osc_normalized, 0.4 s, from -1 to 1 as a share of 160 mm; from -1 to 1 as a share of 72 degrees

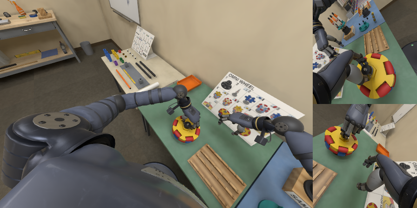R 500 -200 979, 0 0 -100, 45 89 0, 62, tips 15 8 124, 24 85 125, 6 85 125, -10 40 66, -21 39 60. L 429 -5 956, 0 -1 -100, 18 98 -1, 30, tips 16 -24 124, 24 -68 125, 6 -69 125, -10 -43 56, -22 -42 51. Base. Camera 115 34 1520, 51 28 -81, 47 -88 0

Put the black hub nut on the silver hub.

[0.000, 0.000, 0.000, 0.000, 0.000, 0.000, -0.29, 0.000, 0.000, 0.000, 0.000, 0.000, 0.000, 0.000, 0.000, 0.000, 0.000, 0.000, 0.000, 0.000, 0.000, 0.000, -0.009, -0.007, -0.001, -0.004, -0.003, -0.557, 0.69, 0.000, 0.000, 0.000, 0.000, 0.000, 0.000, 0.000, 0.000, 0.000, 0.000, 0.000, 0.000, 0.000, 0.000, 0.000, 0.000, 0.000, 0.001]
